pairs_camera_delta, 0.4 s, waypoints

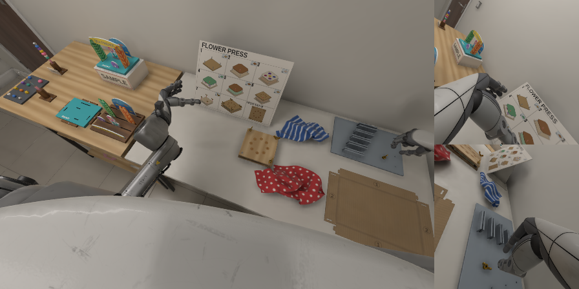R 735 19 710, 19 32 93, -60 -71 37, 7, tips 16 34 135, 17 67 136, 7 47 80, -11 43 71. L -110 -196 658, 76 -43 49, 64 62 -45, 104, tips 9 10 133, 25 -112 135, 6 -113 135, -11 -113 131. Base. Camera 736, 0 -47 -88

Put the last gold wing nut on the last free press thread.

R: position x=+18 y=+13 z=+38 rotation rx=+0.0 ry=+1.3 rz=-0.1 grip=+1 thumb thumb_x=+0 thumb_y=+0 thumb_z=+0 index index_x=+0 index_y=+0 index_z=+0 middle middle_x=+0 middle_y=+0 middle_z=+0 ring ring_x=+0 ring_y=+0 ring_z=+0 | L: position x=-1 y=+0 z=+0 rotation rx=+0.1 ry=+0.1 rz=-0.1 | base forward=+0 left=+0 turn_left=+0.0
